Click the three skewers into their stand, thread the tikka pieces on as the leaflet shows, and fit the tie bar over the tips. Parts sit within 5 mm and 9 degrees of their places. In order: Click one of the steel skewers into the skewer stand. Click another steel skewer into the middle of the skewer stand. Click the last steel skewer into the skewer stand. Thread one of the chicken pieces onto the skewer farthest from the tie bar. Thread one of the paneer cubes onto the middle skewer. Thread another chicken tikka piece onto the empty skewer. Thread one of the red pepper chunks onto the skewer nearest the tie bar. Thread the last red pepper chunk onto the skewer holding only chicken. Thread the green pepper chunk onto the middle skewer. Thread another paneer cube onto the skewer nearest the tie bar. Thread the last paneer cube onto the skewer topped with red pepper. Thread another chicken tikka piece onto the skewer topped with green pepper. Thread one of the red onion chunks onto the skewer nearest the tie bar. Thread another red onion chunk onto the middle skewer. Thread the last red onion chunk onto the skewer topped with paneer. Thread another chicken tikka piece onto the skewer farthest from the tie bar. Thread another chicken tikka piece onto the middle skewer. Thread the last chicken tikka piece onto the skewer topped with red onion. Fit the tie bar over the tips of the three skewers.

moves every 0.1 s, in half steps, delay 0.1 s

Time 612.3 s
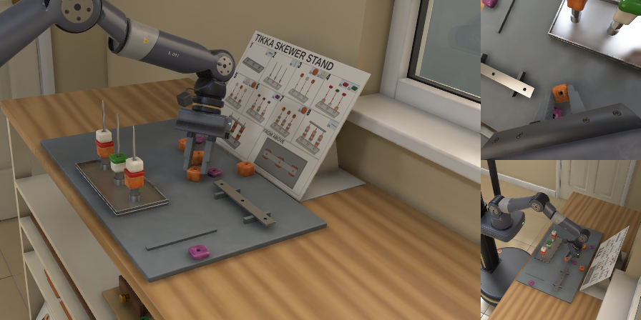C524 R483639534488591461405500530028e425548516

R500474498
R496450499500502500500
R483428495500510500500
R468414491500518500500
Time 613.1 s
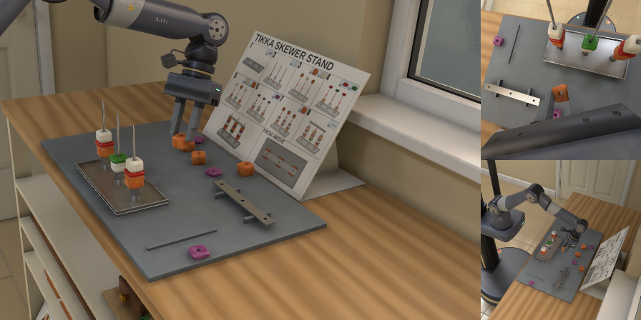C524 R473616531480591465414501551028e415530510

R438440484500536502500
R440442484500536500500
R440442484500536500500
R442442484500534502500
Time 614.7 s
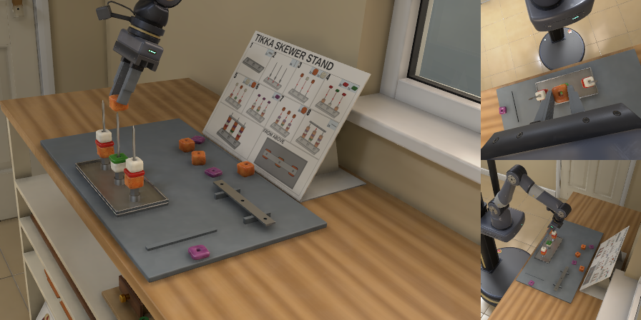C524 R445596522466591478446500584028e396511496

R500524498
R500534498
R498556498
R498574498
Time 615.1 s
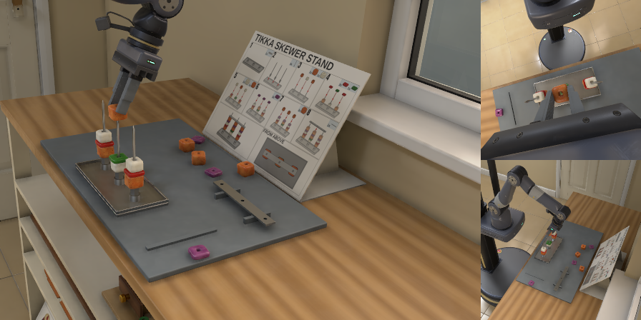C524 R445603521466591478446500584028e399513498

R500576500
R500570500
R500550498
R498532498500500500512
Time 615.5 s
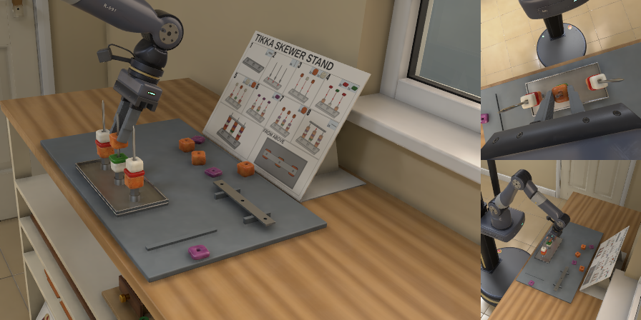C524 R445619522466591478446500584028e404517501

R498514498
hold
hold
hold
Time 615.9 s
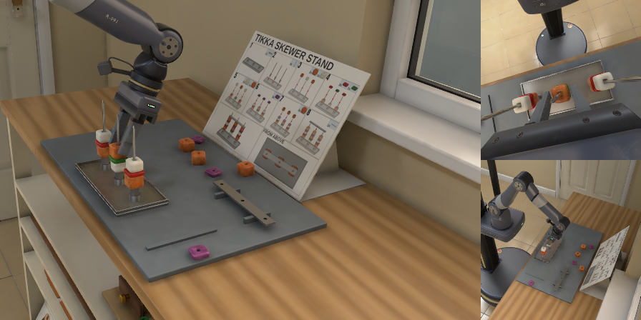C524 R445622522465591478446500584040e405518501

hold
R520492509
R542486517
R558488506
R564492485500502500504
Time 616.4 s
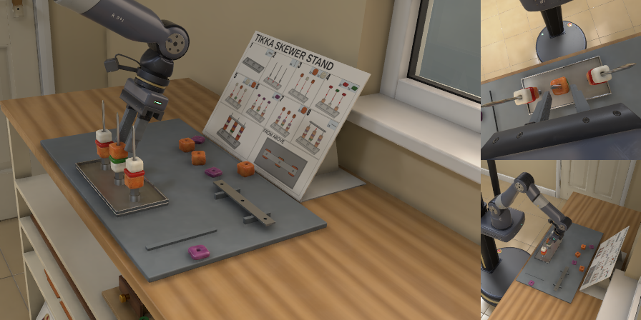C524 R451621524466591478446500584040e409521502

R570498457500504500500
R568504435500504500500
R563506422500504498500
R559508419502504498500
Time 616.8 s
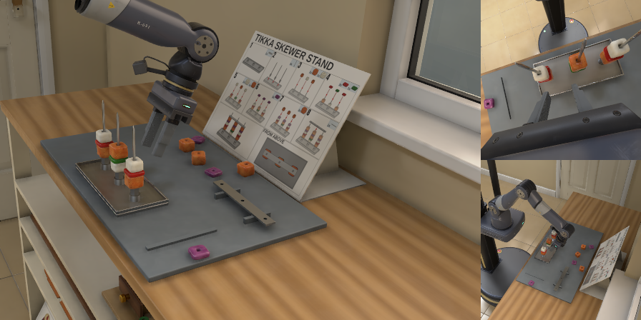C524 R466621514465591479448500586044e418527497

R556510415500504500500
R552512414500504500500
R546514415500504498500
R543516409500504498500
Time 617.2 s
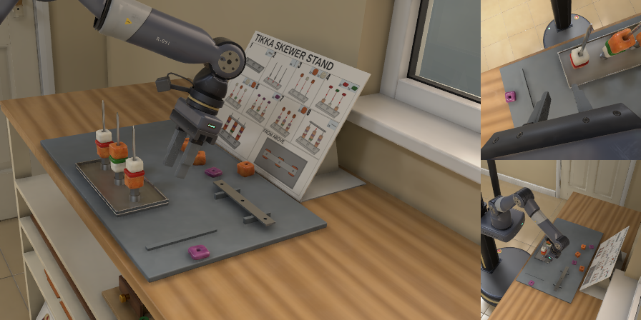C524 R478623496464591481451499587044e425533488

R537516410
R533518409500504500500
R528520406
R525520408500504498500
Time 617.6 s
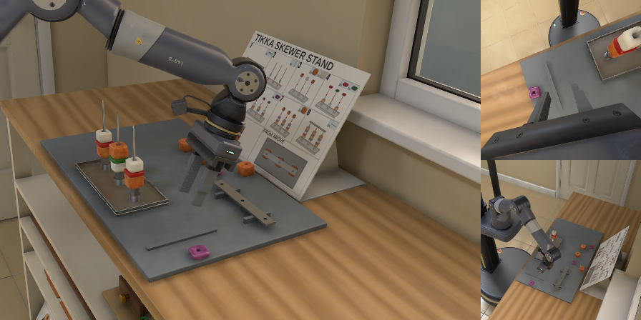C524 R486627476463591482454499589044e431539479

R517516426
R511510447498502500500
R505504473
hold
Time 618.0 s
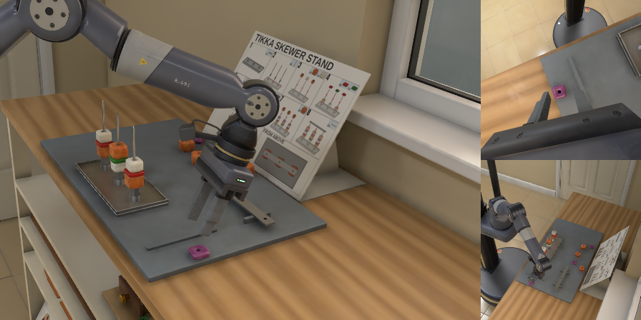C524 R490631462463591482456500590044e434543473

R498498500500500498500
hold
hold
hold
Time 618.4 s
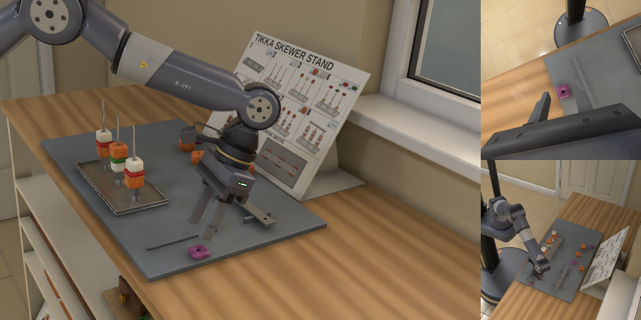C524 R490631461464591482456500590044e434543473

hold
hold
R496498503
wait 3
R500516498
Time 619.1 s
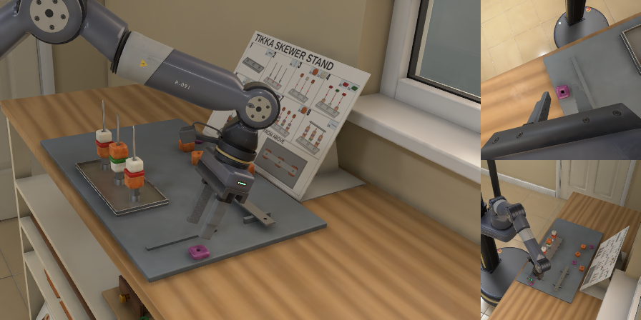C524 R490631462464591482456500590044e433543473

R500532498500502500500
R500542498500504500500
R500540500
R498532500
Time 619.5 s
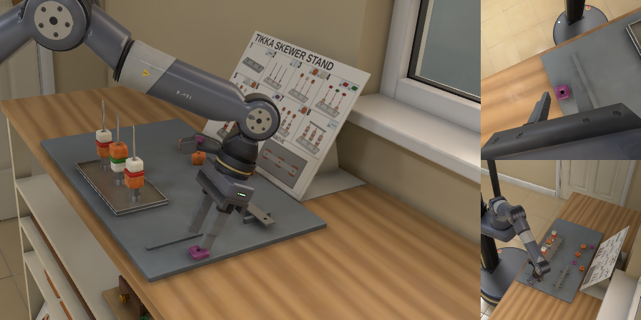C524 R490636461463591482457500590044e435546472

R498522500
R498512498
R498504498
hold
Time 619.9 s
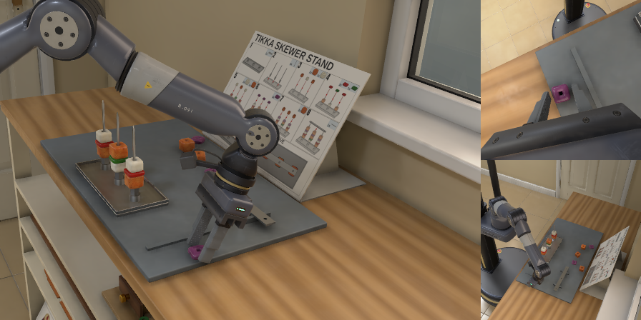C524 R490642461463591483457500590044e437549472

R498500500500500500483
hold
hold
hold
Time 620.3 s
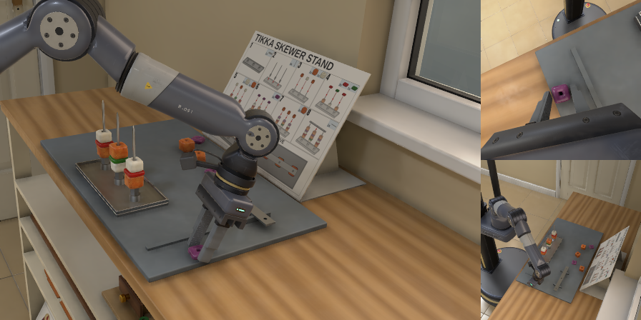C524 R490642461463591483457500590033e437549472

R498496500
R498478500
R494454503500500500496
R487432517
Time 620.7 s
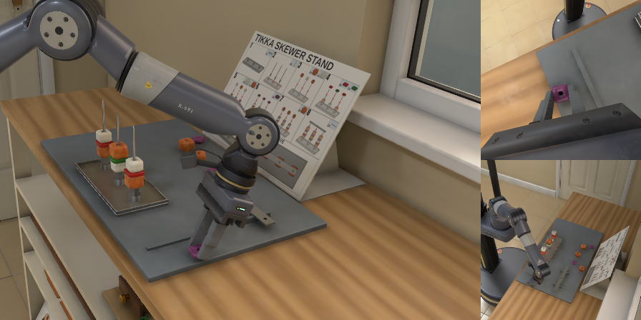C524 R490639461463591483457500590030e435546472

R478422534500498500500
R467426553500496500500
R458440564500494500500
R454446571500494500500
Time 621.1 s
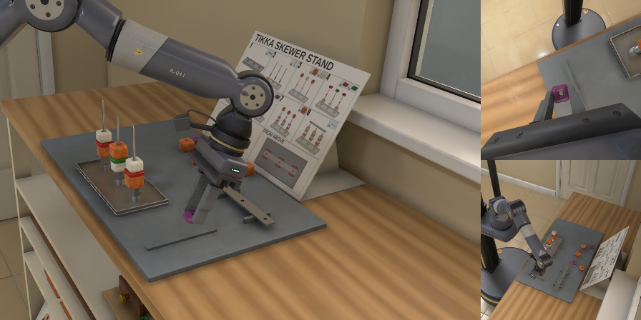C524 R486626468464591482456500590030e430537476

R454448571500494502500
R456448571500494502500
R456448573
R456448573502496500500
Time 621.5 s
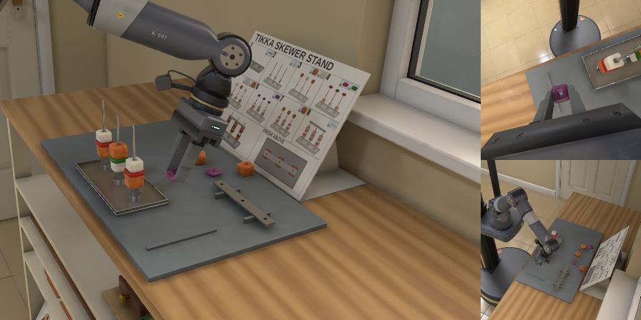C524 R477614484464591480451500587030e421526484

R454448573502494500500
R454448571500494500500
R457452568500494502500
R465460555500496502500
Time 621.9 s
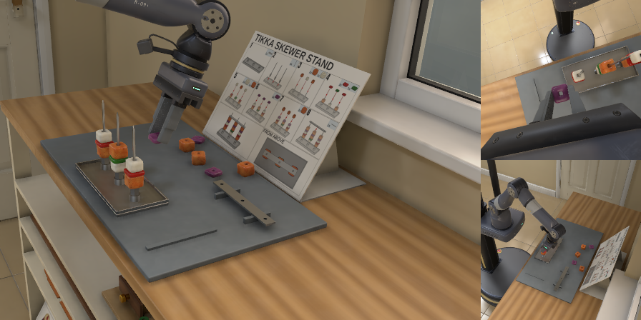C524 R466602502466591478448500585030e409518491

R476472537500498500500
R485484521
hold
hold
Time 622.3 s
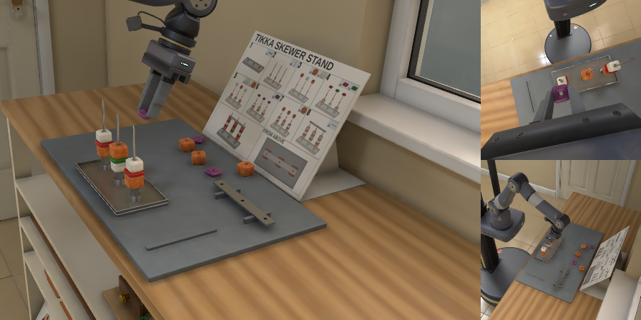C524 R461597509466591478446500584030e406516493

hold
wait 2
R499498496
hold
hold
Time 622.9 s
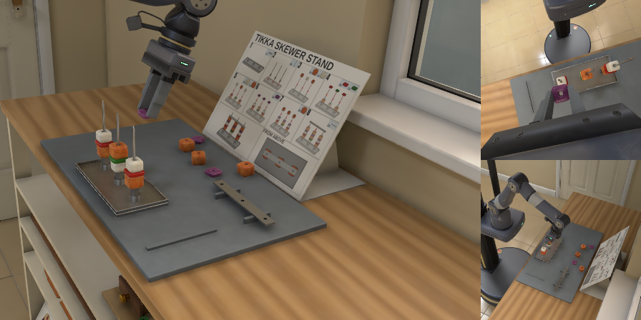C524 R462597509466591478446500584030e406516493

hold
R484502491
R470506481
R468508479
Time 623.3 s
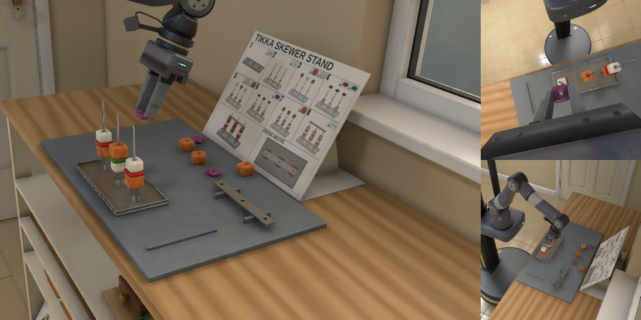C524 R460597507466591478446500584030e405515493

R477508484
R486512490
R495514497
R500516498
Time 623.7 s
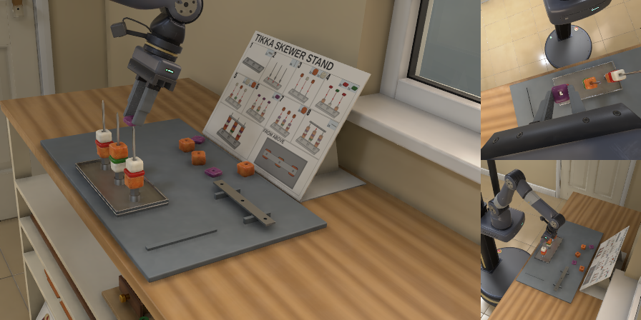C524 R456600505466591478446500584030e402513491

R500522498
R498538498
R498554500
R498560500
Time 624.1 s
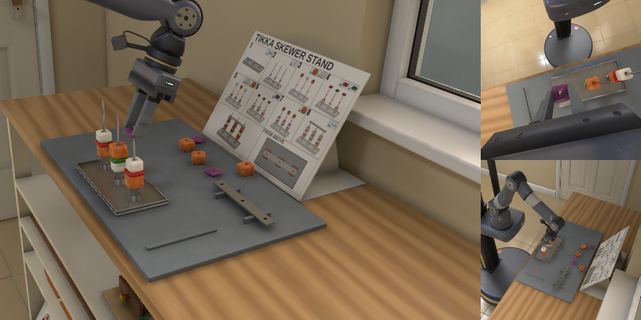C524 R455609505466591478446500584030e405515492

R500556498
R500540498
R498526498502500500511
R498512500
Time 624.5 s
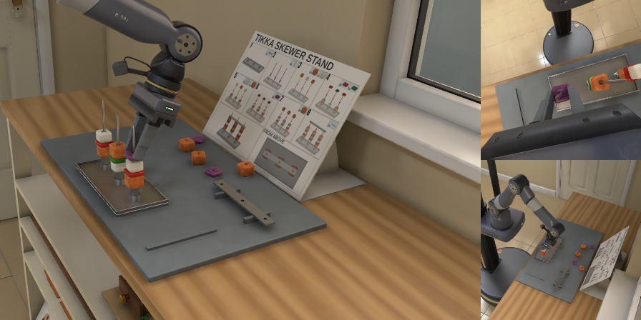C524 R455618505465591478446500584033e409518493

hold
hold
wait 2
R521492515
R542486533500498498500
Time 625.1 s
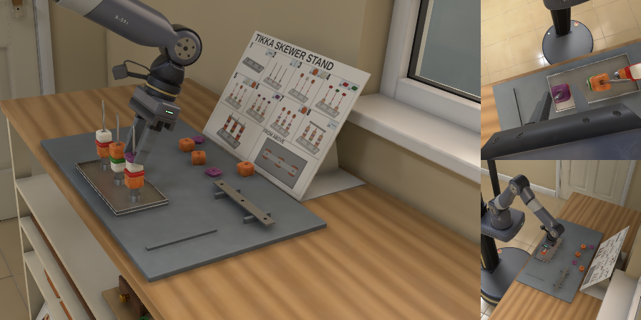C524 R456619505466591479446500584041e410519494

R550494562503490495500
R548504589506482491503
R539514605508478488500
R529518609510476486500
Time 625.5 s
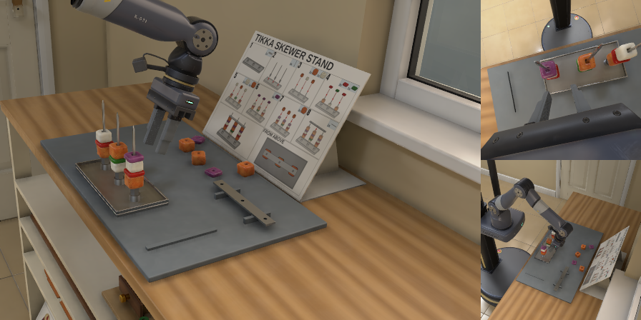C524 R466618520472593478439500579044e414526502

R525522609514474485500
R523522608514474487500
R525522609514472487500
R525522609514474487500
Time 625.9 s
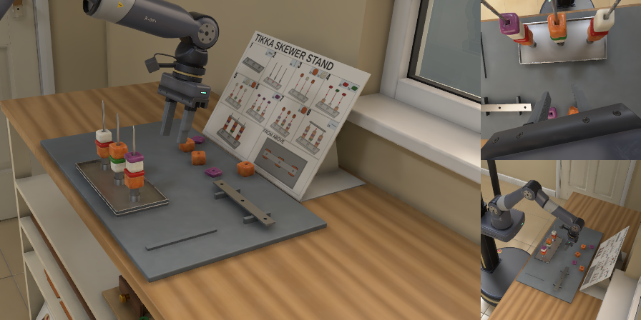C524 R472623545484597482425500566044e416533514

R525522609516474489500
R525522609516474489500
R525520609516472489500
R525520607517474491500
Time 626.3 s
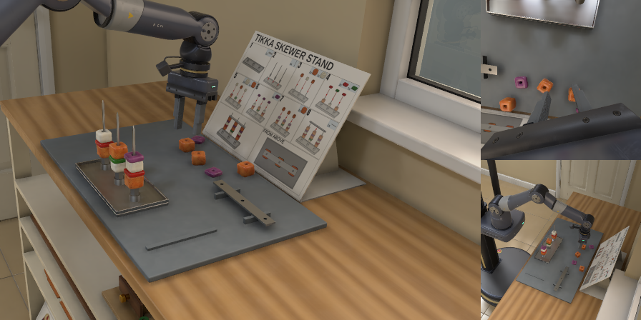C524 R477627566494599490414500552044e417542522

R520518588515478493500
R516514566511484494500
R508506535508492497500
hold
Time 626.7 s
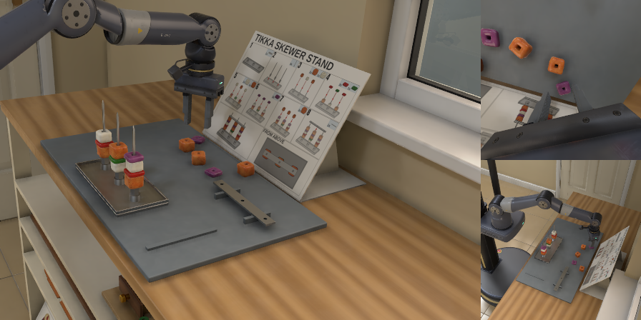C524 R481631585500600499407500537044e419556530

hold
hold
R498514498
R498530500
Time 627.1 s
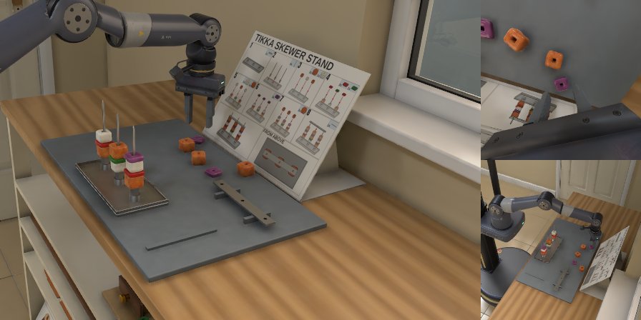C524 R481632587500600500407500536044e419557531

R498538500
R498536498
R497530496
R500522498
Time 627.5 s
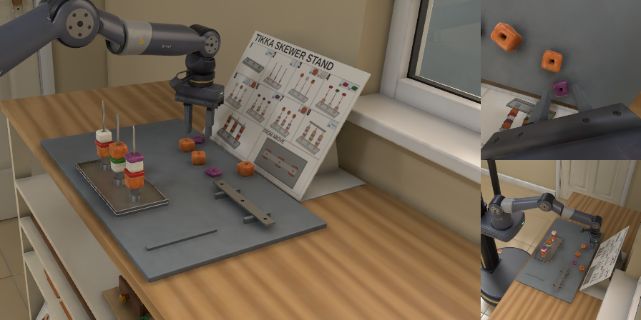C524 R481640587500600500407500536044e420560532

R500512498
R500504498
hold
R498500498500500500483
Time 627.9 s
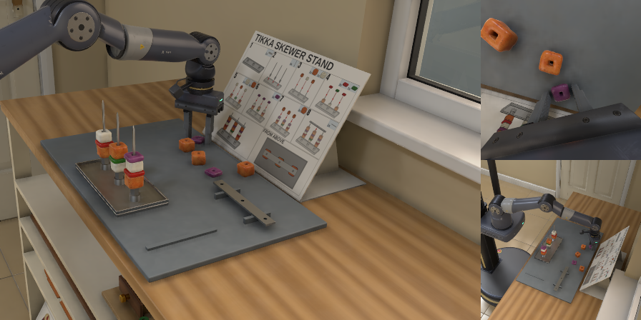C524 R481643587500600500407500536044e420561532

hold
hold
hold
R500494498
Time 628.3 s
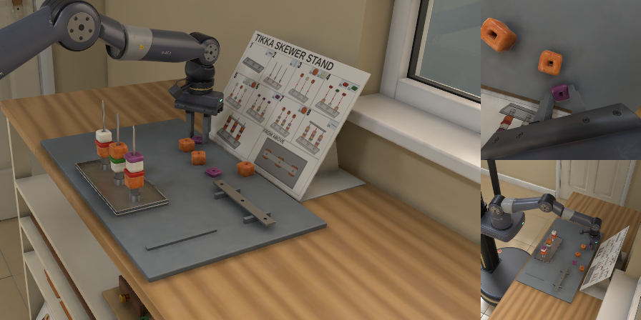C524 R481643587500600500407500536030e420561532

R499474496
R497450492500498500496
R486430478500492500500
R475426460500484500500
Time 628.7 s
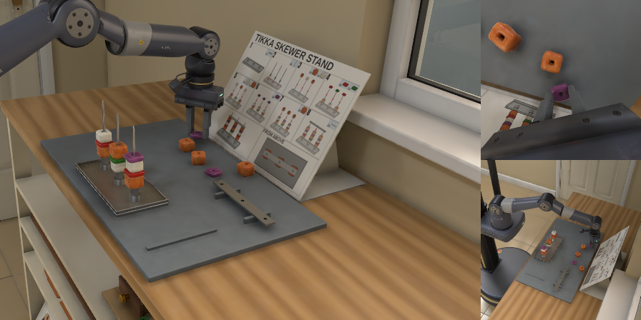C524 R480636586500600500406500535030e418554530

R463434441500476500500
R453448429500470500500
R447454420500466500500
R447456420500466500500
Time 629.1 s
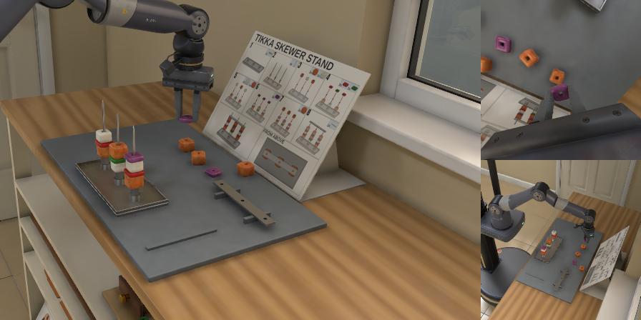C524 R472623573501600501401500516030e410532519

R449458420498466502500
R447458418498464502500
R447456418498464500500
R447456420500464500500
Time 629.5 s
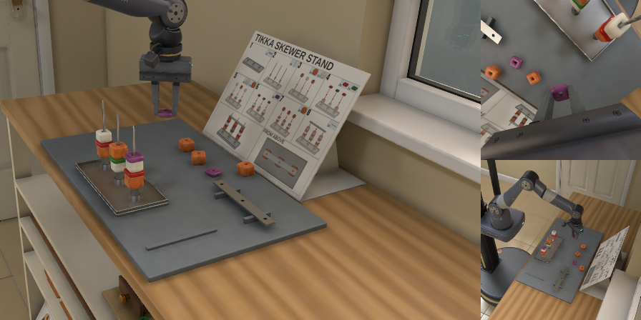C524 R461614556500600500401500489030e399516507

R447458420500464500500
R447458418498466500500
R449458420498466500500
R452458423500466502500
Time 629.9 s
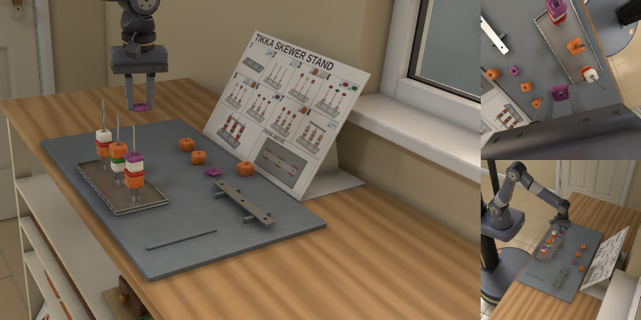C524 R450605539501600500407501463030e385506494

R459466438500472502500
R470474455498480500500
R486486476498490500500
R496496490
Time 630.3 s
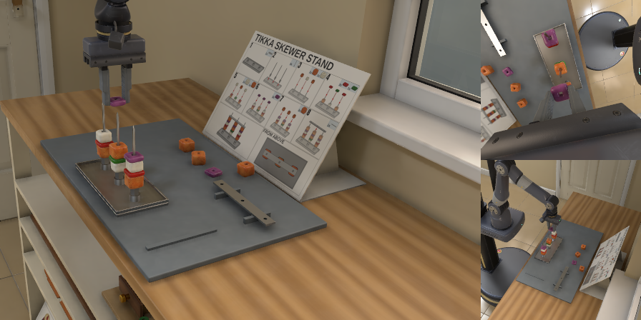C524 R442598527500600500415500447030e377502487

R500500498
hold
R502500498
R509502484
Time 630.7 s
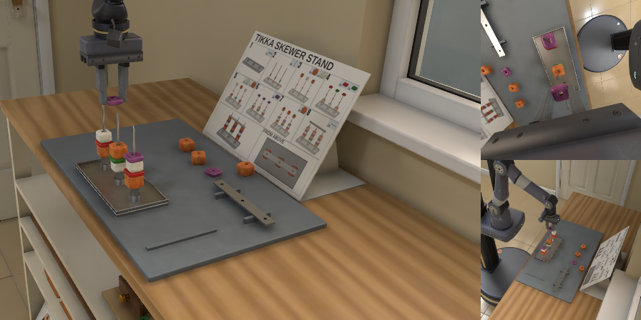C524 R442598526500600500416500447030e377502487

R516506473
R512512478500498500500
R504516489
R501516496
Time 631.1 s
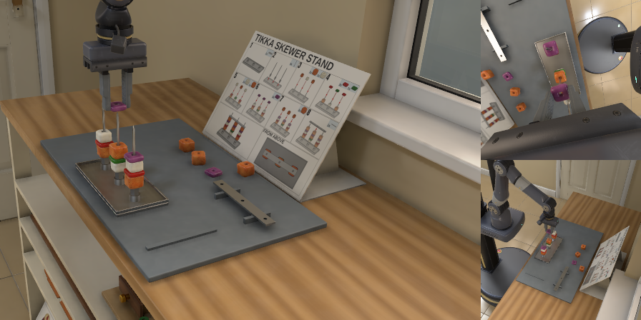C524 R445601522500600500416500446030e379502487

R500518498
R500532500
R500550500
R500560500
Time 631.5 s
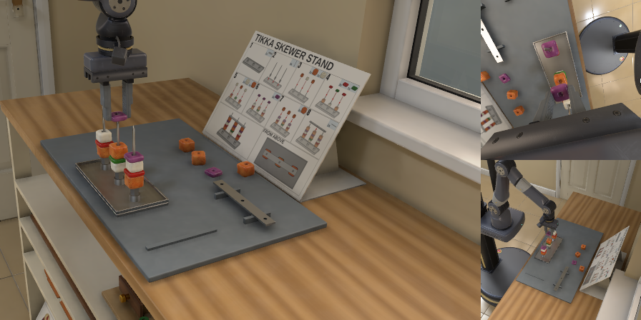C524 R445608522500600500416500446030e382503488

R498564498
R498550498
R498534498500500500511
hold
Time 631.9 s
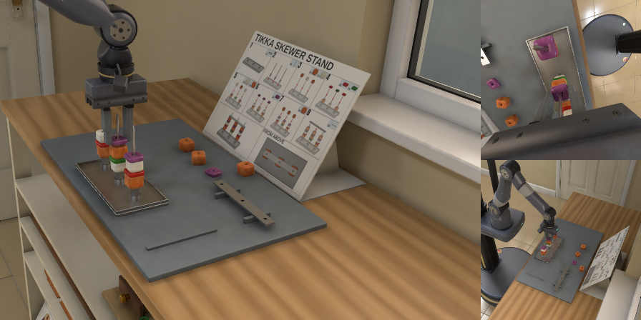C524 R445618522500600500416500446030e387505491

R500504498
hold
hold
hold
R491482516
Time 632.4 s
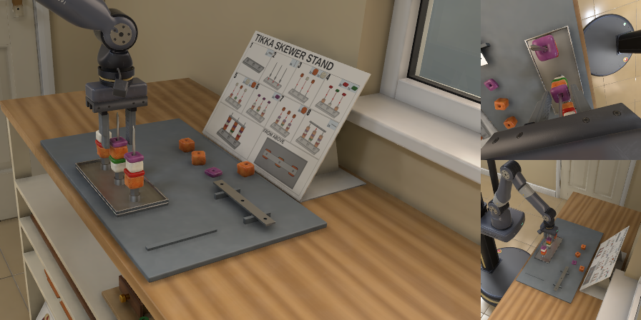C524 R445620522500600500416500446041e388506491

R484464533
R493460544497498496500
R516468546493496495503
R553490537488494492500
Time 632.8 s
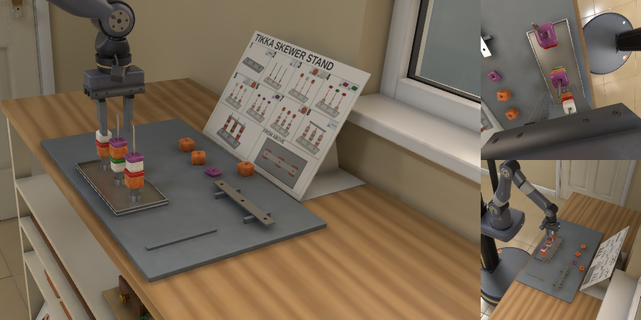C524 R444613530502600498416500445041e385505494

R584510528486492490500
R601522523484490489500
R605528518481488487500
R604534516481488485500
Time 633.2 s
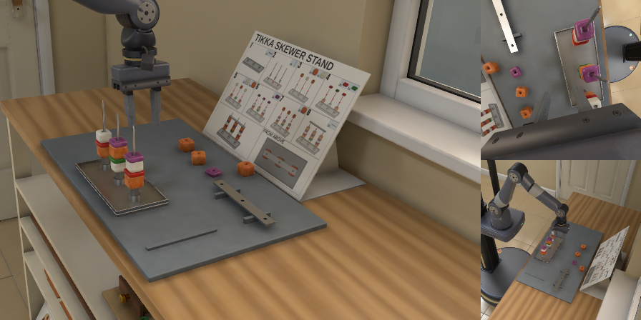C524 R462615536509599487420500440044e398515504

R602538515483490485500
R600542513483490485500
R598548513483488485500
R577544511487490486500
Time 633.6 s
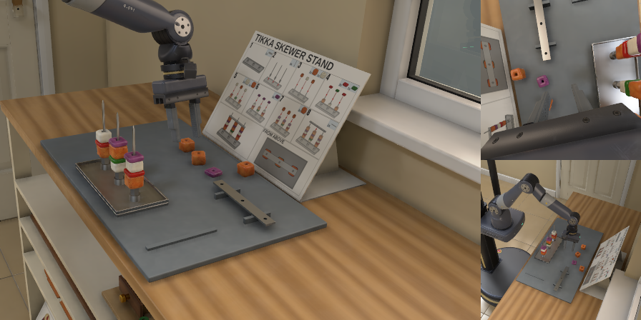C524 R484624540520595475425499434044e412529513

R554536505490492488500
R529518501
R508504499499498496500
R500498498
